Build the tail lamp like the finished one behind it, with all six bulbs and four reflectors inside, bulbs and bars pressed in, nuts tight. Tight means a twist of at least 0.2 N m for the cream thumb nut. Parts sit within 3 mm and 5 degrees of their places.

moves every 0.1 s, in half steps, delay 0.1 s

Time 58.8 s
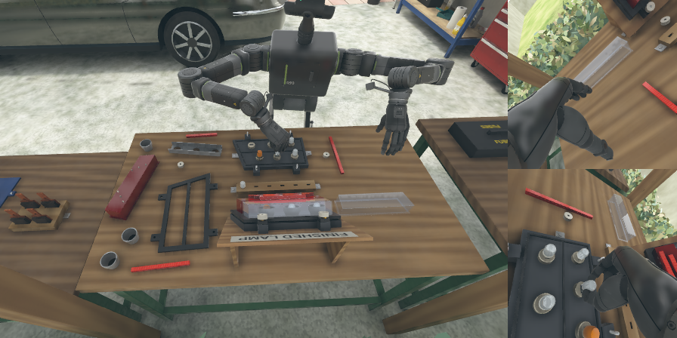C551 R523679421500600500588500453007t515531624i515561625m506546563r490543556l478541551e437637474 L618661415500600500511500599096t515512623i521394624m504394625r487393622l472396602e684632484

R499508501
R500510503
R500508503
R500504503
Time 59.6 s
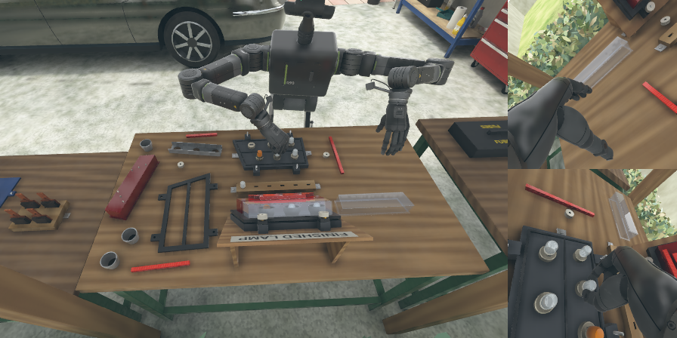C551 R523681421500600500589500453007t515531624i515561625m506546563r490543556l478541551e437638474 L618661415500600500511500599096t515512623i521394624m504394625r487393622l472396602e684632484

Rt500499500i500499500
Ri500501500
Rt500498500i500502500
Rt500498500i500502500
Rt500497500i500503500
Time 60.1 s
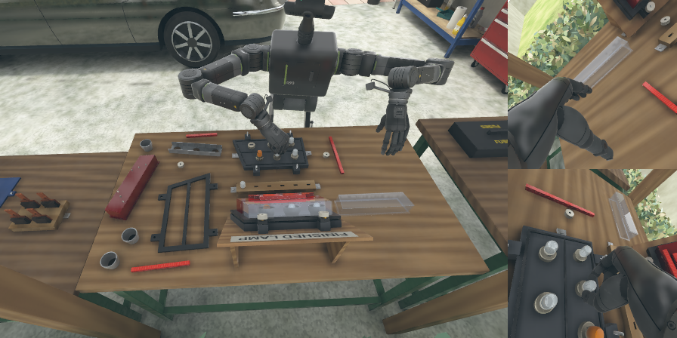C551 R523681421500600500589500453011t515529624i515563625m506545563r490543556l478541551e437638474 L618661415500600500511500599096t515512623i521394624m504394625r487393622l472396602e684632484

Rt500497500i499504500m500498503r500500503l500499502
Rt500497500m500499504r500499504l501498505
Ri500503500m500499507r501497505l500499504
Rm500500504r500498505
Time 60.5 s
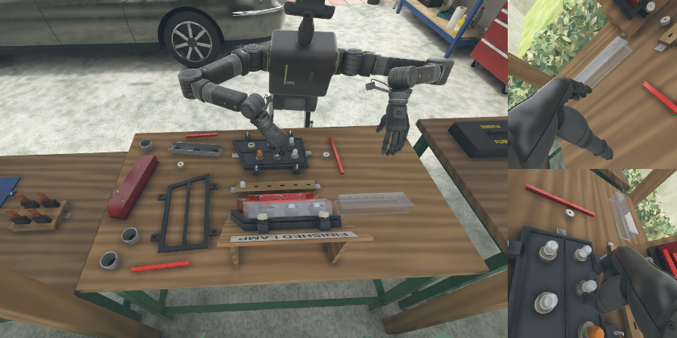C551 R523681421500600500589500453015t515526624i515568626m506544567r490541560l478540555e437638474 L618661415500600500511500599096t515512623i521394624m504394625r487393622l472396602e684632484

Rr500500504l500500502
Rm500500502r500501504
Rr500500502
Rm500500502r500500502l500500502
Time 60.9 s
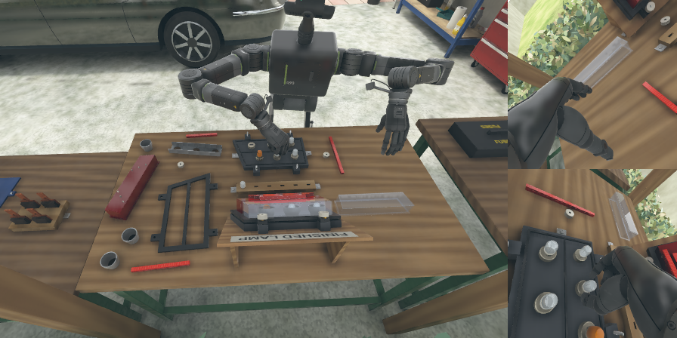C551 R523681421500600500589500453016t515525624i515569626m506544571r490541565l478540557e437638474 L618661415500600500511500599096t515512623i521394624m504394625r487393622l472396602e684632484

Rm500500502r500499501
R500494503m500500502
R500478503m500500502l501500501
R496460498m500500502
R477456478
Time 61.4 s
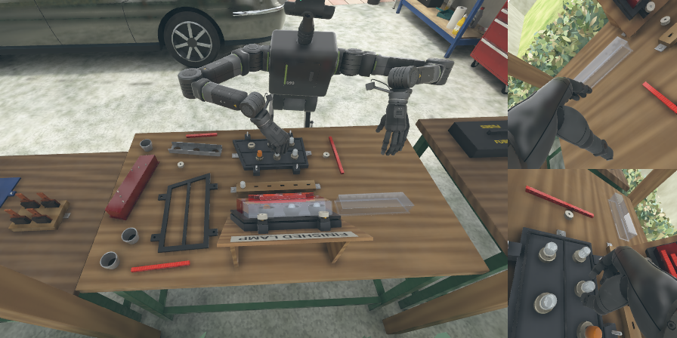C551 R523678420500600500589500453016t515525624i515569626m506543573r490540566l479540559e437636474 L618661415500600500511500599096t515512623i521394624m504394625r487393622l472396602e684632484

R454464453l500499501
R431480427e501496499
R418494415
R412504410
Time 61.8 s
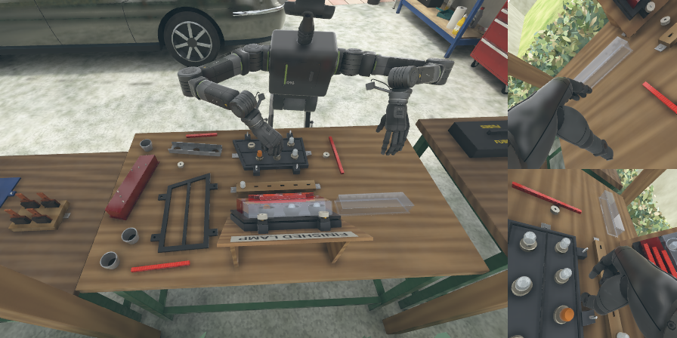C551 R511673408500600500589500453016t515525624i515569626m506543574r490540566l478539560e438635474 L618661415500600500511500599096t515512623i521394624m504394625r487393622l472396602e684631484

R415508410
R420510416
R424512423
R438514438
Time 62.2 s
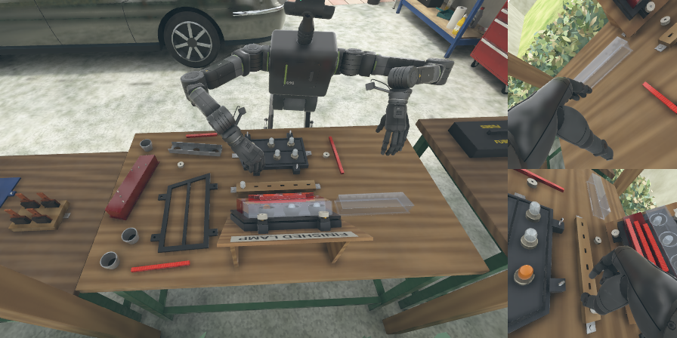C551 R495676390501600501589500454016t515525624i515569626m506543574r490540566l478539560e442638469 L618661415500600500511500599096t515512623i521394624m504394625r487393622l472396602e684631484

R455516454e525500477
R476510476
hold
hold
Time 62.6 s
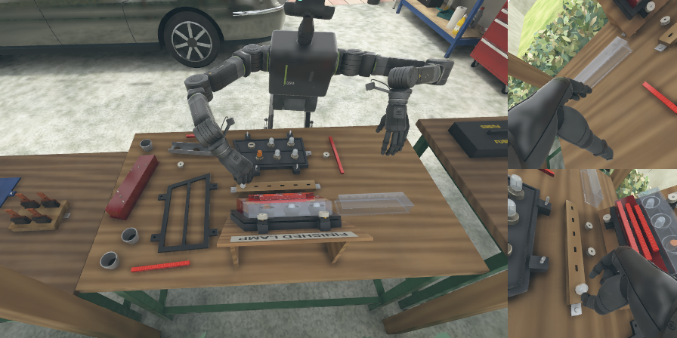C551 R489678384500600500589500454016t515525624i515569626m506543574r490540566l478539560e445638466 L618661415500600500511500599096t515512623i521394624m504394625r487393622l472396602e684632484

hold
hold
R500514500
R499528501499500501500
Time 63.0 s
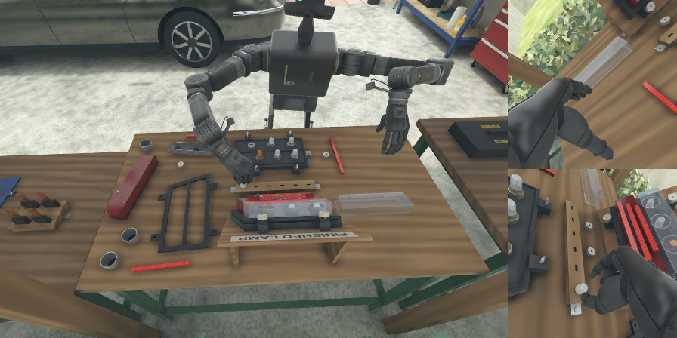C551 R489679384500600500589500454016t515525624i515569626m506543574r490540566l478539560e445639466 L618661415500600500511500599096t515512623i521394624m504394625r487393622l472396602e684632484

R499536501
R499530501
R500518503
hold
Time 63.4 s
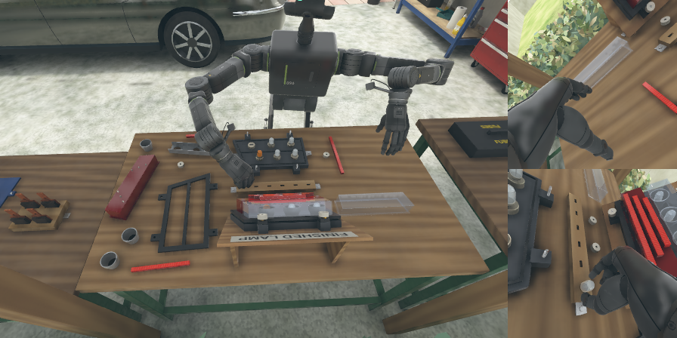C551 R489685384500600500589500454016t515525624i515569626m506543574r490540566l478539560e445642467 L618661415500600500511500599096t515512623i521394624m504394625r487393622l472396602e684632484

hold
Rt501502500i500497500
Rt500508500i500491500
Rt501502500i500497500
Rt501507499i501493498m500500499r500500499l501501499
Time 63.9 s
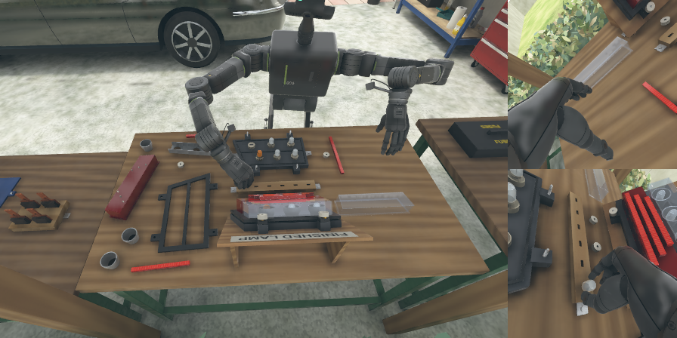C551 R489685384500600500589500454009t515530624i515563626m506543574r490540566l478539560e445642467 L618661415500600500511500599096t515512623i521394624m504394625r487393622l472396602e684632484

Rt500500499i500497499m500500501r500501500
Rt500506499i501492499m500500499r500500499
Rt500510497i501488497m500500497r500500497l500500497
Rt501514496i502486495
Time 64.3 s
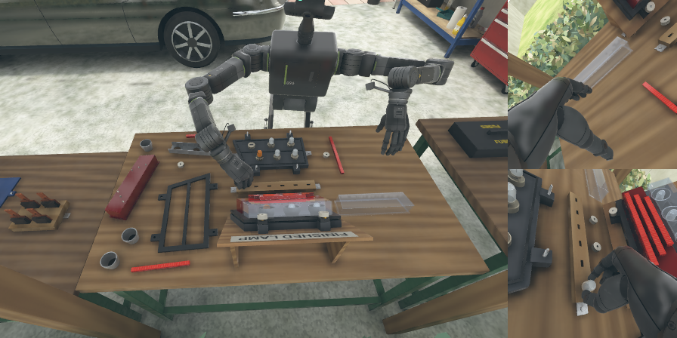C551 R489685384500600500589500454007t515530624i516561625m506544573r490540565l479540558e445642467 L618661415500600500511500599096t515512623i521394624m504394625r487393622l472396602e684632484

Ri502487495m500500497r500500497
R499492501t501514496i502487495m500500497r500500497l501500498
R498484504i502487496m500500497l501501498
R501472513m500500497r500500497l501501498
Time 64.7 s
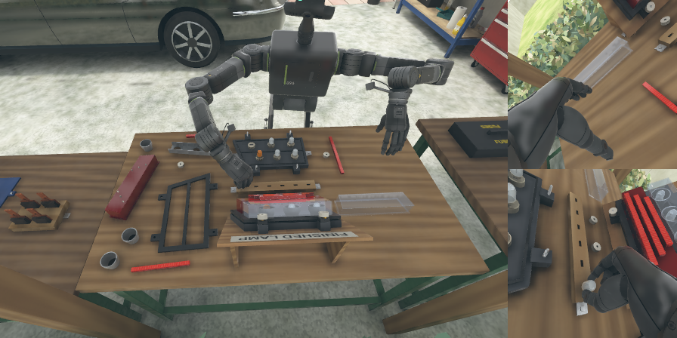C551 R489684384500600500589500454006t515531624i516560625m507544569r490540561l479540555e445642467 L618661415500600500511500599096t515512623i521394624m504394625r487393622l472396602e684632484

R503464530t502514496m500500497r500500497l500500498
R506466560
R509472590m500500497r500501498l500500498e444486557
R512476611e436486572
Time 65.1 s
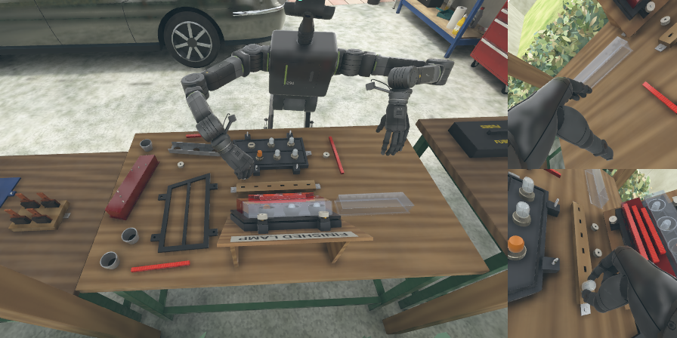C551 R490678394499600499589500454006t515531624i516560625m507544566r491540558l479540553e438639474 L618661415500600500511500599096t515512623i521394624m504394625r487393622l472396602e684632484

R513474621e440488576
R515478624m500501498r499501499l500501499e448492574
R517480623e452492578
R518492618
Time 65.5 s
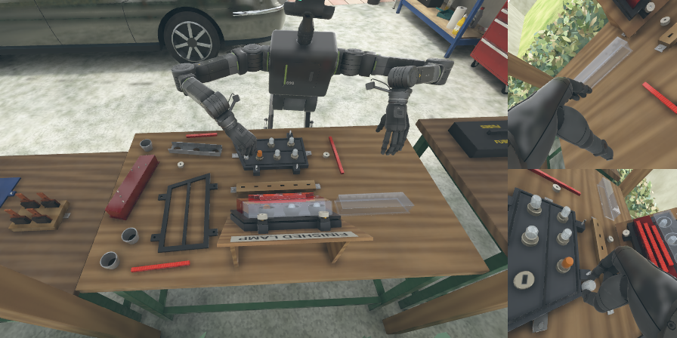C551 R493674418499600499588500453007t515531624i516560625m507545563r490541557l479541552e426637490 L618661415500600500511500599096t515512623i521394624m504394625r487393622l472396602e684632484

R519500607r500501499l500501499
R516514586503500500500
R511522557
R506518530
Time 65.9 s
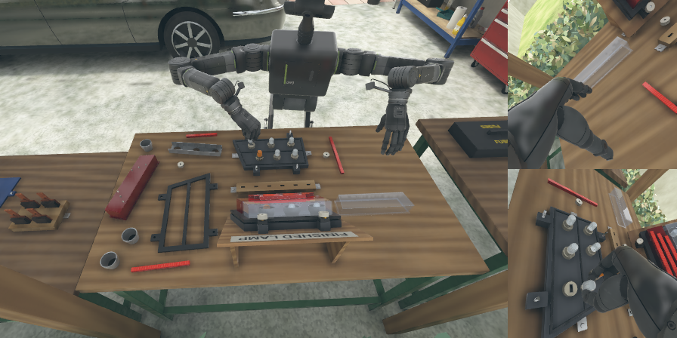C551 R497676435499600499588501453007t515531624i516560625m507545563r490542556l478542551e422638500 L618661415500600500511500599096t515512623i521394624m504394625r487393622l472396602e684631484

hold
hold
hold
R499502501
R499508501
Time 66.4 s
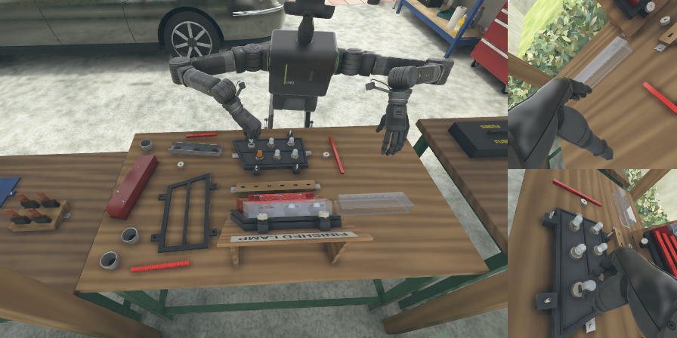C551 R497677437499600500588501453007t515531624i516560625m507545563r490542556l478542551e421638501 L618661415500600500511500599096t515512623i521394624m504394625r487393622l472396602e684631484

R499510501
R500508503
R500508503
R501508501
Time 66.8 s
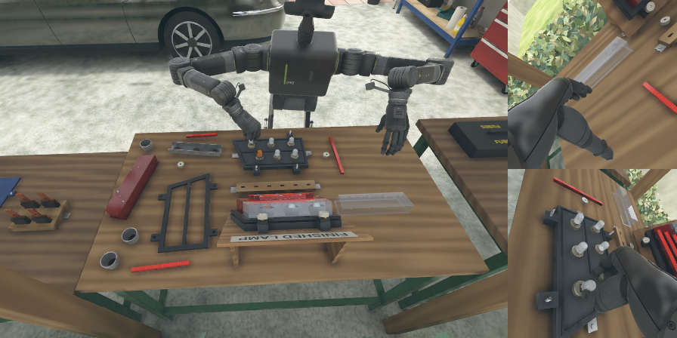C551 R497679437499600500588501453007t515531624i516560625m507545563r490542556l478542551e421639501 L618661415500600500511500599096t515512623i521394624m504394625r487393622l472396602e684631484

R500508500
R499508501
hold
R500502503
